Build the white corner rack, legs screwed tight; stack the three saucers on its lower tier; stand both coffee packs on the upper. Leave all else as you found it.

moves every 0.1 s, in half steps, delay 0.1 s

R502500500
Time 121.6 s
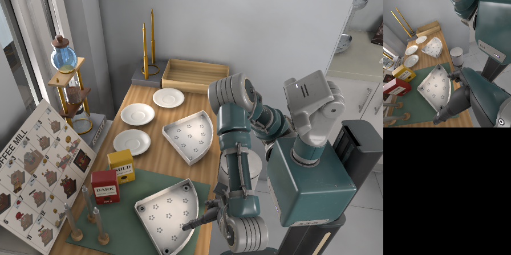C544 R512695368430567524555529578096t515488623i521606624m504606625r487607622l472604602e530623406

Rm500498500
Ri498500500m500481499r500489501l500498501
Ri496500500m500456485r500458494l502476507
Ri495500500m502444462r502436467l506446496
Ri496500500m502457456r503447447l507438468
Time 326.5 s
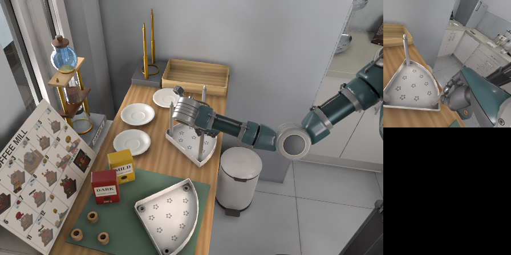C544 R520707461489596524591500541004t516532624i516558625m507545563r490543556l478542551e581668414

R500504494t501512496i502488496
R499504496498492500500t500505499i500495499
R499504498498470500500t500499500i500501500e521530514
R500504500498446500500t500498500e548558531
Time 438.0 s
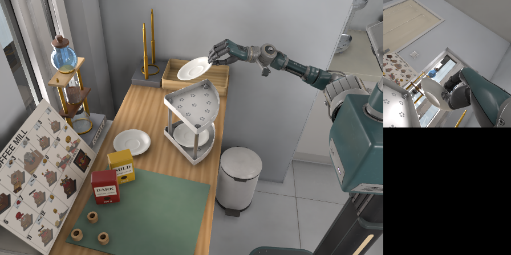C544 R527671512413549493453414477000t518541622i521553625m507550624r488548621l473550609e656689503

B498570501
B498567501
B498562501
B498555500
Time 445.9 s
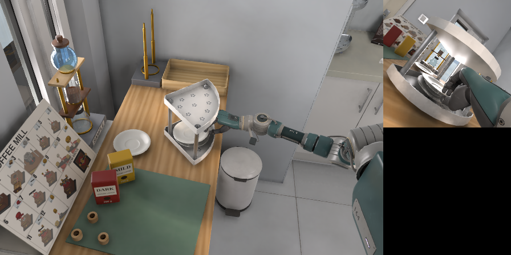C544 R527735492429570511431428510005t515531624i521551623m504551623r488552623l473553609e647712442

R522492493i500510502m500510502r500511499l500510500
R533488494t500498500i500509502m500509502r500508499l500507500
R539480493r499506499l500507500e530496489
R546474489t500502500
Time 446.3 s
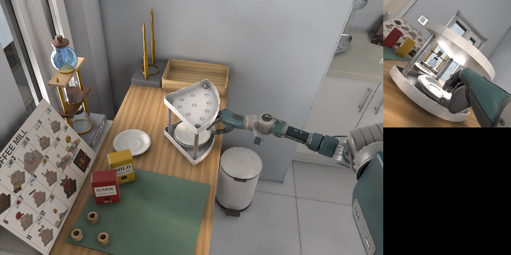C544 R532734491429570511431428510018t515528624i521561625m504561625r488562622l473561609e650711441

R551472486t500503500i500501500l500503500
R553470476501502502500i500501500
R550472465501502504500
R537482445503504505500
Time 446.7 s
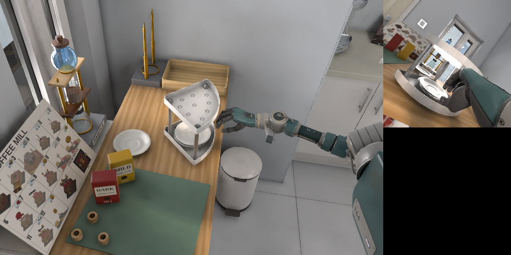C544 R542728488428569511432427511017t515530624i521562625m504562625r487563621l473565609e660708438

R518498430503506505500
R498522411503510505500
R483538397501512504500
R464544390499514504500
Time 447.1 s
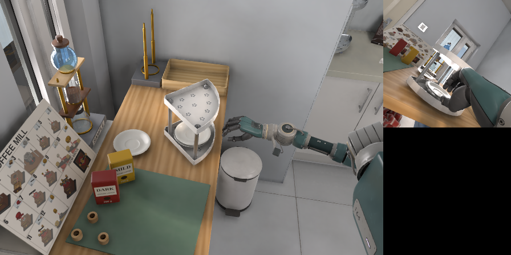C544 R545729473427566516435425513017t515531624i521562625m504562625r487563621l473565609e668709428

R448538390501516504500
R425528398501516504500
R408516408499514504500e441522530
R393506425497512503500e416522555
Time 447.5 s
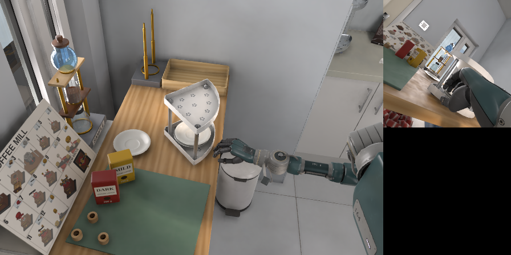C544 R531736450427563525440423521017t515531624i521562625m504562625r487563621l473565609e662717422

R385502442496512499500e393528547
R377500465495516495500e373532536
R373500486496518491500e359530520
R373500511496524491500e353524508
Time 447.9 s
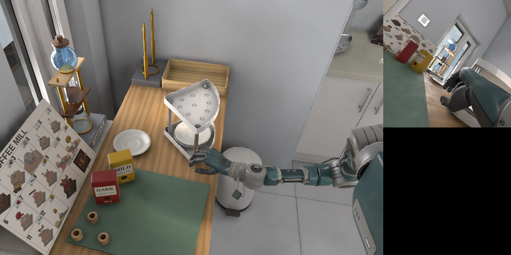C544 R510736442430565530441424528017t515531624i521562625m504562625r487563621l473565609e645721428

R377494529494528490500
R383486545496530491500
R391480555498532493500
R405486558499530498500
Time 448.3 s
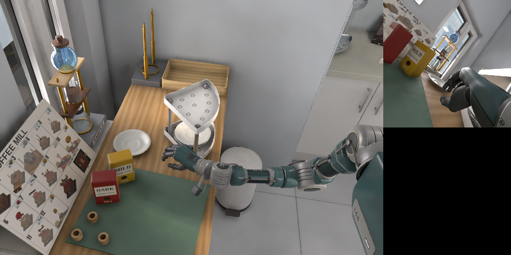C544 R483735451444571543444429543017t515531624i521562625m504562625r487563621l473565609e608725425

R418496555500524500500
R441514547500514500500
R460522535
R483518518500502500500
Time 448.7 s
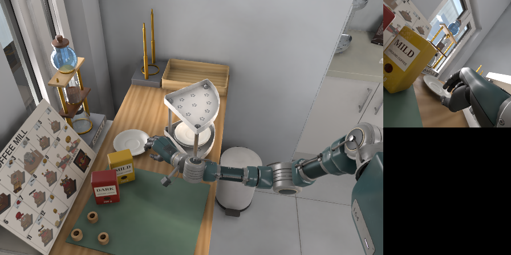C544 R470736461449571549449430549017t515531624i521562625m504562625r487563621l473565609e592722421

R497506505
hold
hold
hold
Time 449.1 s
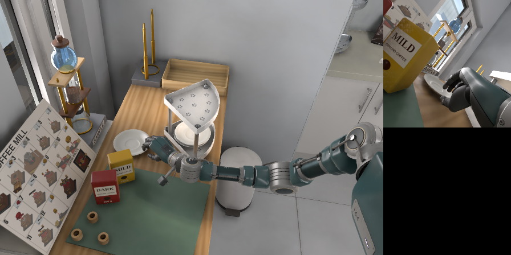C544 R469738463450571549449430549017t515531624i521562625m504562625r487563621l473565609e589721421

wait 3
R502498499
hold
hold
R502498500
R501496504
R498494508
R496496509
R496502507
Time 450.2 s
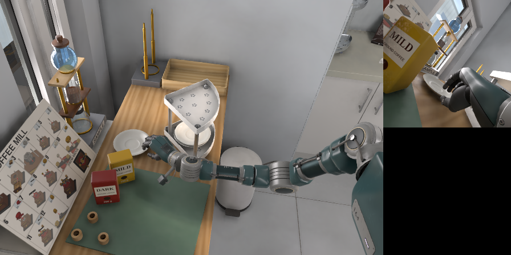C544 R468738464450571549449430549017t515531624i521562625m504562625r487563621l473565609e589721421

R497506503
R498508501
R498508500
R500508500
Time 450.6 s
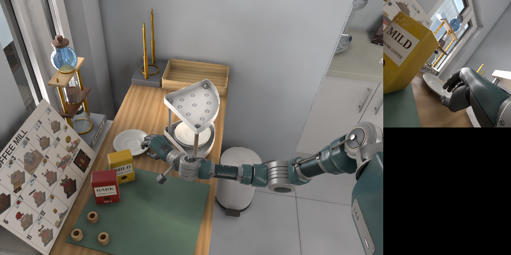C544 R467739465450571549449430549017t515531624i521562625m504562625r487563621l473565609e588720421

R500508498
R500510498
R500510498
R502510499
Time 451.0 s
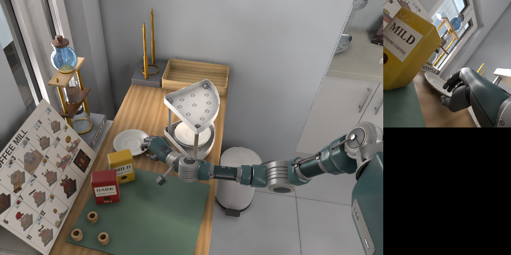C544 R467742465450571549449430549017t515531624i521562625m504562625r487563621l473565609e587720421

R502510499
R502510499e499496506
R502508499t500500501
R502512499t500498501
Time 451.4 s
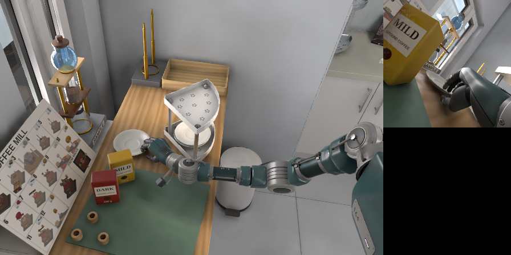C544 R467743465449571549449430549015t515532623i521562625m504562625r487563621l473565609e587720421

R500496498
Rt500495501
Rt500494502
Rt500495501
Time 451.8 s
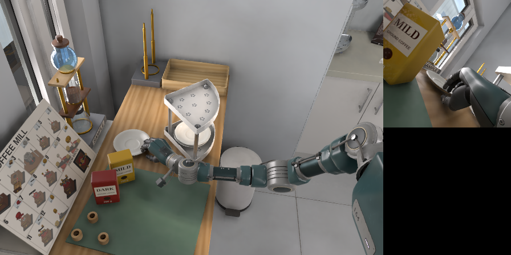C544 R467743465450571549449430549015t515533624i521563625m504562625r487563621l473565609e587720421

hold
Rt500495501
R500500500t500495501
R494500507t500494501
R489500512
R486500515
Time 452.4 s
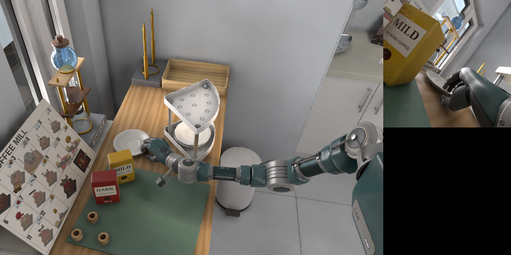C544 R466743466449571549449430549016t515532624i521563625m504562625r487563621l473565609e585719422

R486502515
R486502513
R489502510
R494502509
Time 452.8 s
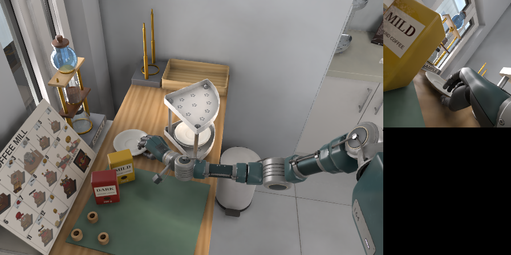C544 R463743469450571549449430549016t515531624i521563625m504562625r487563621l473565609e583717422

R497502505t499494502
hold
hold
Rt499494501
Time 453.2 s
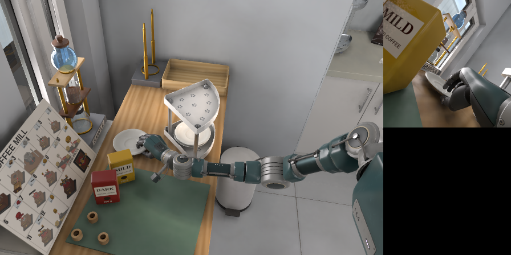C544 R462743470450571549449430549016t515532625i521563625m504562625r487563621l473565609e581716422

hold
Rt499498500i500498500m500498500r500498500l500497500
Rt499500500i500495500m500495500r500496500l500494500
Rr500496500
Rt500499500i500495500m500495500r500496500l500494500
Ri500495500m500495500r500495500l500494500
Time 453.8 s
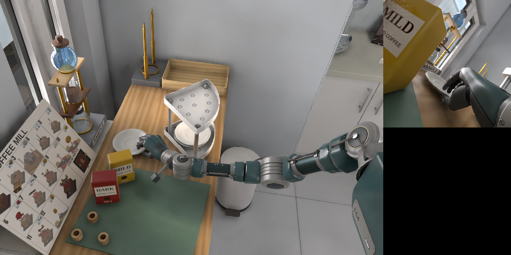C544 R462743470450571549449430550010t515534624i521559625m504559625r487560621l472560609e581716422

Ri500495500m500495500l500494500
Ri500494500m500495500r500495500
Rt500502499i500498499m500500499r500493500l500497500
Rt501515495i499493496m500498497
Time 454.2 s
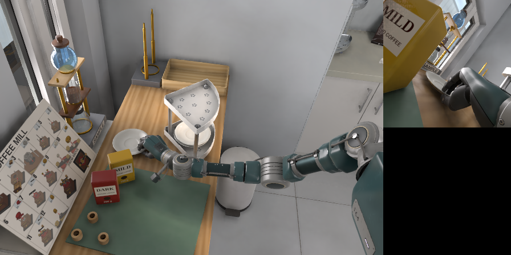C544 R462744470450571549449430549004t515534624i521553626m504553626r487554621l472553610e581716422

Rt503529487i499487492m500494495r501495498
R502494499t505537480i499482490m501491495r501493497
R503474497t505534482
R506450493501500502500r501493497l500499500
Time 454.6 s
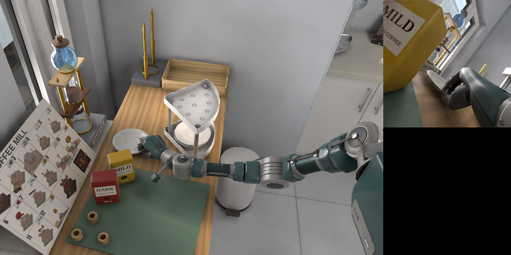C544 R462743470450571549449429549000t516538623i521551624m504552623r487552622l472552610e581716422

R508432492503500505500t504533482i499481490m500491496
R508426492503500505500i500479490
R506414491505500505500t503530484i499478489
R509402490508500508500
